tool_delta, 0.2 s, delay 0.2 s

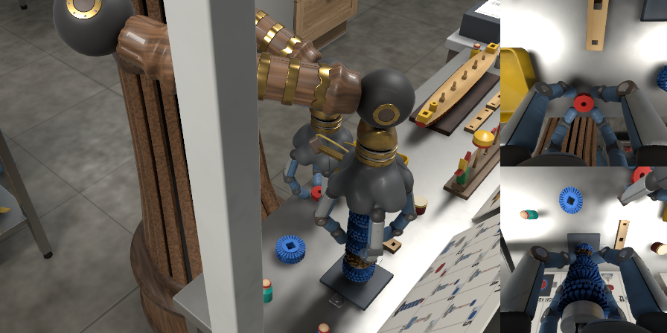R 170 707 614, 0 100 0, 100 0 5, 50, tips 0 -33 176, 33 0 176, 1 37 177, -37 0 177. L 126 815 832, 0 100 0, 4 0 -100, 45, tips 0 32 178, 33 0 178, 0 -33 178, -33 0 178. Base. Camera 832, -2 66 75, 100 3 0

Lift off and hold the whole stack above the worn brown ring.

R500500493500500500486t500526485i462500476m500458474r542501474 L499500501500500500504t500501500i500500500m500497501r499500500 B500500500
